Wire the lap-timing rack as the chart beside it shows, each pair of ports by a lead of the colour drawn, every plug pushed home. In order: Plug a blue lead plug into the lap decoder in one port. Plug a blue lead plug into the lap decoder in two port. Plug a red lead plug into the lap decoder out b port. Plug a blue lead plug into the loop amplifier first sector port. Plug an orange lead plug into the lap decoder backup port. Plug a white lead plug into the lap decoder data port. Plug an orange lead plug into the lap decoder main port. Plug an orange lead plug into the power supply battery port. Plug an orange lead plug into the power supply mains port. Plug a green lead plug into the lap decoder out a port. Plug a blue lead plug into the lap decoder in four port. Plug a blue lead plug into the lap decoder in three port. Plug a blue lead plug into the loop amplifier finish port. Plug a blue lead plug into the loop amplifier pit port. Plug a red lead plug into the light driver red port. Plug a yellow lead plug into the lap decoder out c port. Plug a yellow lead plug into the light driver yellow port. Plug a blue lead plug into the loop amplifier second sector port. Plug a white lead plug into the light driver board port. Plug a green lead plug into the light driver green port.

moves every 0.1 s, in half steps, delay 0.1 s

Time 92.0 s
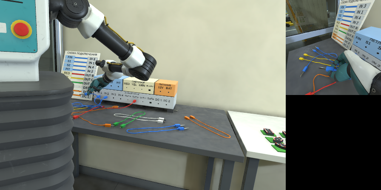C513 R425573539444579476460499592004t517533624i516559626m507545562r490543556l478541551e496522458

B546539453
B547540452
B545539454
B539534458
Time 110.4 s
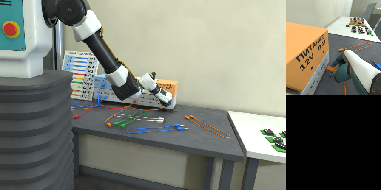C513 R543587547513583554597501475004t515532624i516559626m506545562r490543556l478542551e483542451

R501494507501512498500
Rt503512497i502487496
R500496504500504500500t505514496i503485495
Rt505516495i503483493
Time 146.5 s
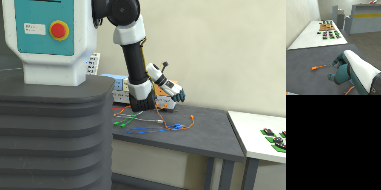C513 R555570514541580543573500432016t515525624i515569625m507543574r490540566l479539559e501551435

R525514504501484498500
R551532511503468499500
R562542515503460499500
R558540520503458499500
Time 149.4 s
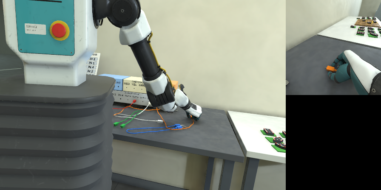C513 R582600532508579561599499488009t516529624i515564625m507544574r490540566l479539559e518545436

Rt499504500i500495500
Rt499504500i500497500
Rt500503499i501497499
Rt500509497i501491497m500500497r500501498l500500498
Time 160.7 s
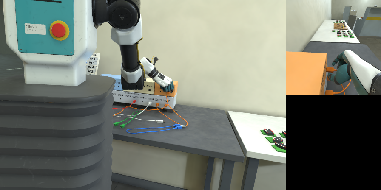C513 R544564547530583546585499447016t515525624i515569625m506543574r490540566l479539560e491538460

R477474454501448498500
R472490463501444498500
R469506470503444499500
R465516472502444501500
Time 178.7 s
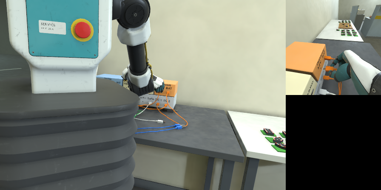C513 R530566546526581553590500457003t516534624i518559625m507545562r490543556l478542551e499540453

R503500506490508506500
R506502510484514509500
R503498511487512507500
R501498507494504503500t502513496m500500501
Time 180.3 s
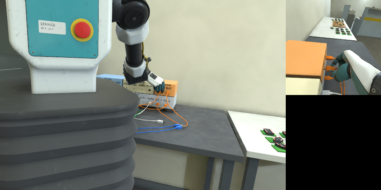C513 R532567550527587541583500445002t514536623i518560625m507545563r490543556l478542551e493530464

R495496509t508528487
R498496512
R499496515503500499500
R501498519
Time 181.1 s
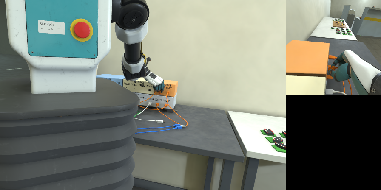C513 R532567553528587541583499444000t516537623i516560625m507545563r490543556l478542551e491525468

hold
R497498505
hold
hold
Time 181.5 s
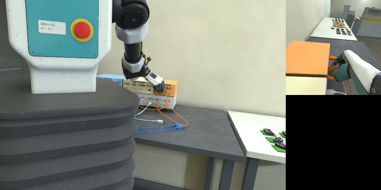C513 R532567554528587541583499444001t513537623i515560625m507545563r490543556l478542551e490524469

R497498501
R498498499
R498498499
Rt506530486i506467484
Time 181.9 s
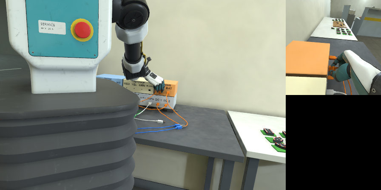C513 R532567554528587541583500444001t513536623i515560626m507545563r490543556l478542551e491525468

R498496499
hold
hold
R494496494
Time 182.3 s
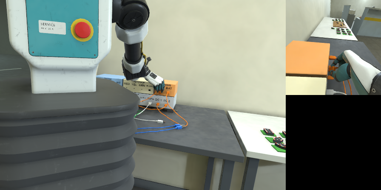C513 R532567554528587541583500444001t512536623i516560626m507545563r490543556l478542551e491525468

R491496486503498499500
R487496473510494494500
R486496458520492488500t506524491i504474489m500500499
R484496449526490485500t505519494i503479492r500500499
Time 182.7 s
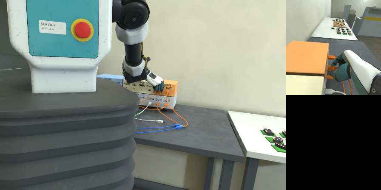C513 R531567552529585544584500446001t512536623i517560626m507545563r490543556l478542551e492530464

R482494445528490486500t505523492i504476490
R484496457522492489500t505527489i504473488
R493496480t506530487i503470485
Rt506528488i505472487
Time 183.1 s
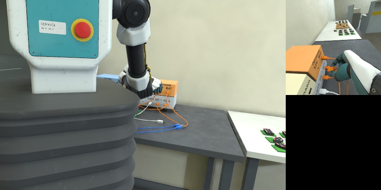C513 R528566543532574559587501451002t512535624i517559626m507545562r490543555l478542551e497544448

Rt505520493i503480492m500501500
Rt504516495i503483494
hold
hold
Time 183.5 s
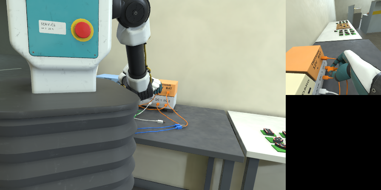C513 R528566542533572561588500452003t513535624i516559626m507545562r490543555l478542551e498544447

R510490469491498504500
R514484448485498508500
R484484462488496505500t504519494i503481493
R443496488495494502500t504522492i504478491m500500501
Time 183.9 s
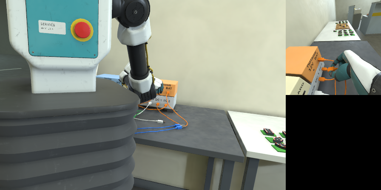C513 R529565537531576557588500453003t513534625i516559626m507546562r490543555l478542551e502546444

R425526496500494500500t504525490i504475489
R434556487t503517494i498483493
R468578471500496500500i494485494
R497588460497496501500
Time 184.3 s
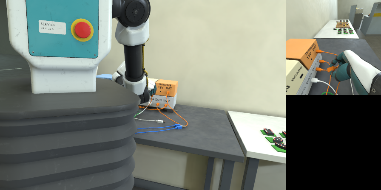C513 R518568535528577557590500456001t510536624i522558626m507546563r490543555l478542551e493548441

R513590450496496503500t506518494i503482493
R513582455t505517495i503483494
R507550470
R500518487
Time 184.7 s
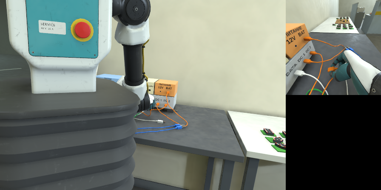C513 R518589526526579556591500458003t512534624i516559626m507546563r490543555l478542551e494553431

Rt504519494i503481493
Rt504517495i503483494
R500498500
R500510500
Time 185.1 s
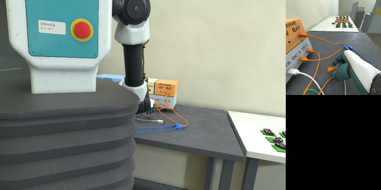C513 R518592525526579556591500458003t513534625i517559626m507546563r490543555l478542551e494554430

R498522499498500499500
R496526498
R498522499
R498518499
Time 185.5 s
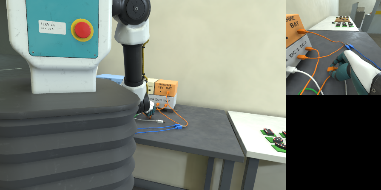C513 R518596525526579555591499458003t513534625i518559626m507546563r490543555l478542551e493554430

R498514499
R499512497t503520493i501479492
R498508499499500502500t503523491i502476490
Rt504527489i505474488
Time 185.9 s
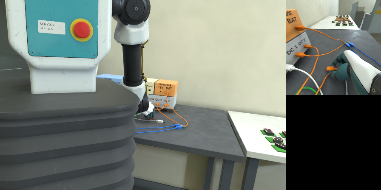C513 R518599525526579556591500458003t514535625i517559626m507546563r490543555l478542551e493553431

Rt504530487i506471486
Rt504531486i506470485r500500501
Rt503522491i504478490m500499502r500499502l500499501
Rt501505497i501495497m500499503r500499504l501499503
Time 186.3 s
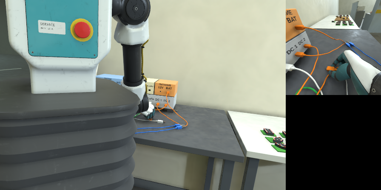C513 R518599525526579556591500458003t514535625i516559626m507546563r490543555l478542551e493553431

Rt500493499i498507499m499498508r500498508l501498507
Rt501491500i496509500m499500507r500499505l500499504
Rt500491501i497509500
Rt500493501i499504500m500500502r500500502l500500502
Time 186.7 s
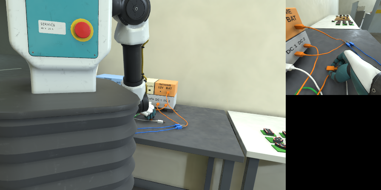C513 R518600525526579555591500458006t515532623i516563625m506544569r490541562l479540556e493553431

Rt499495501i499500500m500500502
Rt499496500i500499500r500500502
Rm500500502r500500502l501500501
Rt499498500
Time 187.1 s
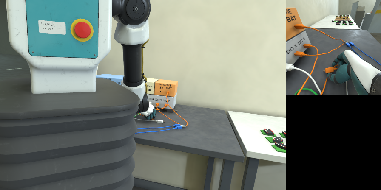C513 R518600525525579555591500458017t516524625i515568625m506544573r490541565l478540558e493553431

Rt499499500r500499501
Rt499500500l500499501
hold
Rt499501500
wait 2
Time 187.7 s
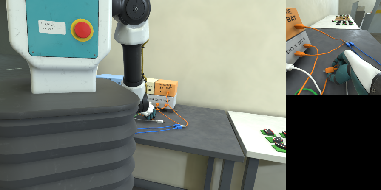C513 R518600525525579555591500458017t515524624i515568625m506544574r490540566l479539560e493553431

R496494500t499501500
R493494501t499502500
R491496500
R491500500t500501500
hold
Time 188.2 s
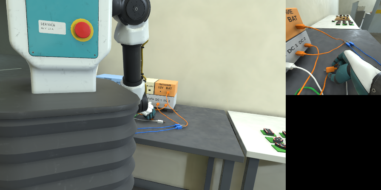C513 R517599525525579555591500458015t514526624i515568625m506544574r490540566l479539560e492553431

R498500499
Ri500499500
Rt500499500
Rt500504500i500495500
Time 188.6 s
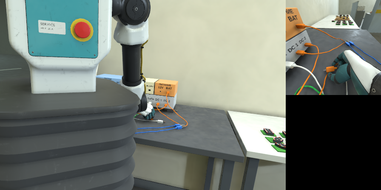C513 R516600525525579556591500458015t515526624i515568625m506544574r490540566l479539560e491553431

hold
Rt500504500i500495500
Rt499504500i500494500
Rt499504500i500494500
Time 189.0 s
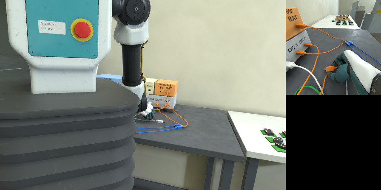C513 R516600525525579556591500458010t516529624i515565626m506544574r490540566l479539560e491553431

Rt500504500i501493500
Rt500501500i501496500
Rt500508498i501490497m500500499r500500499l500501499
Rt501516495i503483494m500500497r500500497l501500497
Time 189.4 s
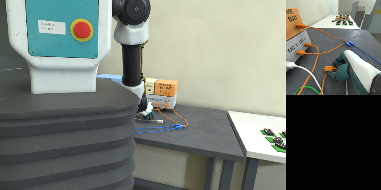C513 R516600525526579556591500458005t516531625i516560626m506544574r490540566l479539560e491553431

Rt501521493i503480492l501500497
Rt500509497i501492497m500500497r500500497l501500497
Rt500502500i500499500m500500497r500500497l501500497
Rm500500497r500500497
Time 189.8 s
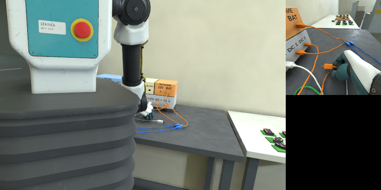C513 R516600525525579555591500458000t516540622i517550623m506544571r490540563l479539557e491553431

Rt500500502i500501502m500499504r500500504l500500504
Rt500501501
Rt500503501i500498500
Rt500505498i500495498
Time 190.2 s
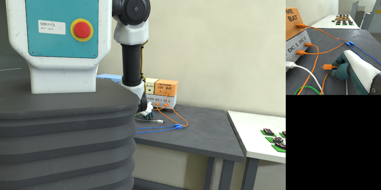C513 R516600525526579556591500458000t515539624i517552626m506543573r491539565l479539558e491553431

Rt500506498i501493498r500501500
Rt500500499i500500499
Rt500491500i499511500
Rt499486500i498517500
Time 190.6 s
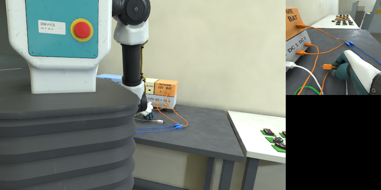C513 R516600525525579556591500458000t515539624i517551626m506543573r490540566l479539559e491553431

Rt499486500i498519500
Rt500489500i499516499
Rt500493500i499512499
Ri499509500
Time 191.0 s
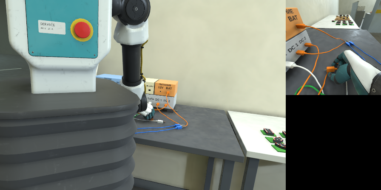C513 R516600525525579556591500458015t515525624i515567625m506543574r491540566l479539560e491553431

hold
Ri499502501
Rt499500500i499501501
Ri499500501
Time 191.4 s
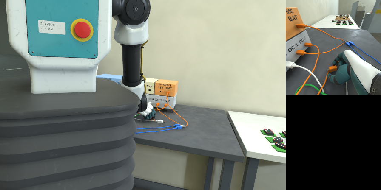C513 R516600525526579555591500458022t515522624i515573625m506543574r491540566l479539560e491553431

Rt499503500i499499501
Rt500503500
Ri499498500
R498500499i500498500
R497484496i500497500
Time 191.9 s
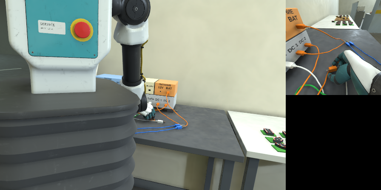C513 R516600525526579555591500458018t515524624i515572626m506543574r491540566l479539560e491553431

R492464494i500497500
R480446478
R463442455
R466458457i500499500
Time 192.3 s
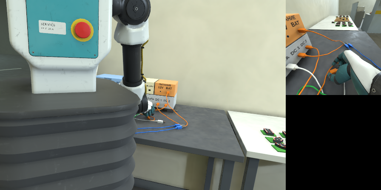C513 R515595524525579555591500458017t515524624i515570626m506543574r491540566l479539560e492554429

R482480479
hold
hold
R500498500
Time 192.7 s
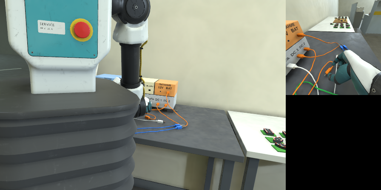C513 R510589518525579555591500458016t515525624i515569626m506543574r491541566l479539560e490556424

hold
hold
R496494498
hold
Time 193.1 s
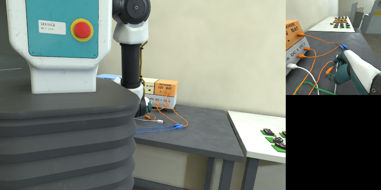C513 R510589518525579555591500458016t515525624i515569626m506543574r491541566l479539560e490556424

R498496499
hold
hold
R508502498500476500500
R515508497501454498500
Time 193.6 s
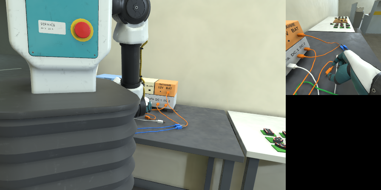C513 R510588518525579556591500459016t515525624i515569626m506543574r491540566l479539560e490556425

R518512496501444498500
R517510498502442501500
R517508498502442501500
R516508500500442500500
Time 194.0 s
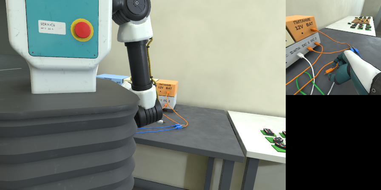C513 R513591518504579561600500493016t515525624i515569626m506543574r491541566l479539560e503557413

R515510501500444500500
R514512503502448501500
R506518506502466501500
R500524509
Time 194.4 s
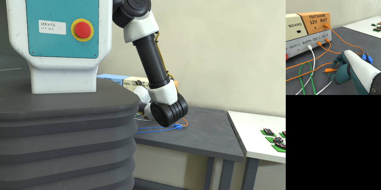C513 R515595518478579557593500536016t515525624i515569626m506543574r491541566l479539560e522551405

R495526509
R495520504
R497510501
hold
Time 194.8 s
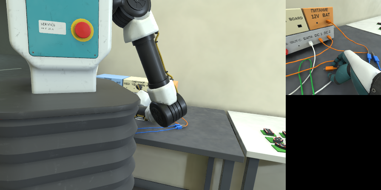C513 R515600520476579557592500538016t515525624i515569626m506543574r491541566l479539560e521551405

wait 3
R499500502t500501500
hold
R499500502
hold
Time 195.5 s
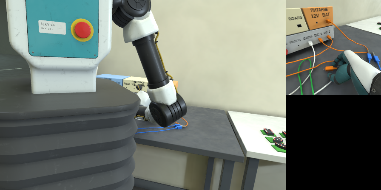C513 R515600520476579557592500538016t515525624i515568626m506543574r491541566l479539560e521551405

hold
Rt499504500i500495500
hold
Rt499504500i500494500
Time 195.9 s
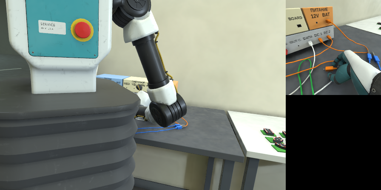C513 R515600520476579557592500538015t516525624i515568625m506543574r491541566l479539560e521551405

Rt499504500i500494500
Rt499504500i500494500
Rt500504500i501493500
Rt500505500i501493500
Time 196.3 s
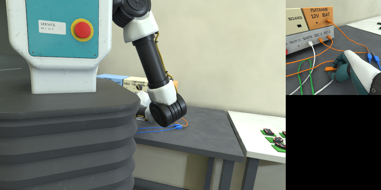C513 R515600520476579557592500538007t515530624i515561626m506543574r491541566l479539560e521551405

Rt500503499i501495498
Rt500509497i502490496m500500499r500500498l500500499
Rt501516495i503484493m500500497r500500497l500500497
Rt501520494i503481493
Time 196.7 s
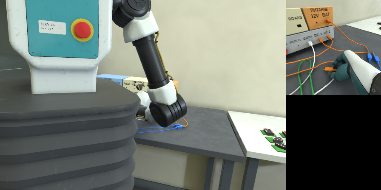C513 R515600520476579557592500538004t516531625i516557626m506543574r491541566l479539559e521551405

Rm500500497r499500497l501500497
Rm500500497r499500497
Ri503481492m500500497r500500497l501501498
Rm500500497r500501497l500500498
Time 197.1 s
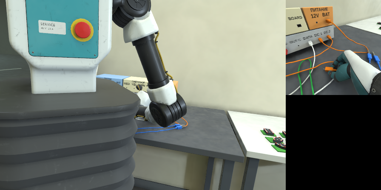C513 R515600520476579557592500538002t516532625i516556626m506543570r490540561l479539556e521551405

R499478502499504497500t501527489i505474487m500500497l500500498
R499438502498512499500t502529488i506472486m500500497r500501497l500500498
R497400501495518497500m500500497l500501498
R494386494488524496500t502527490i505474488
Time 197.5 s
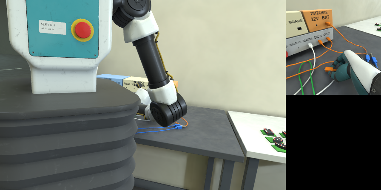C513 R516595520479579558594500535002t516533624i516555626m506543566r490541558l479540553e522551406

R494384494486528497500t502529488i505472486m500501498r499501499l500501499
R499384502484532496500i506471486l500501499
R512398520486538497500t502530487m500501499r500501499
R526418545489544499500r500501499
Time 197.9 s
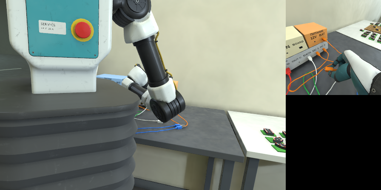C513 R516574519489583554598500519002t516533625i517556626m506544563r490542557l478541552e521550416

R537450567496544498500
R543478584508544498500t502527489i505473487l500501500
R542506586513542498500t503529488i506471486
R533522579514538496500t503530488i506470485
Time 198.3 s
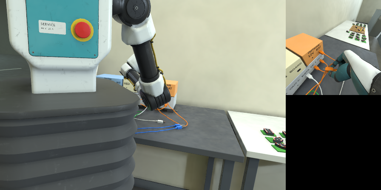C513 R524561532508585552599500485002t516533624i516556626m506545563r490543556l478542551e512547437

R525528568514534496500
R512520541509522496500
R504506514
Rt502528489i505472487
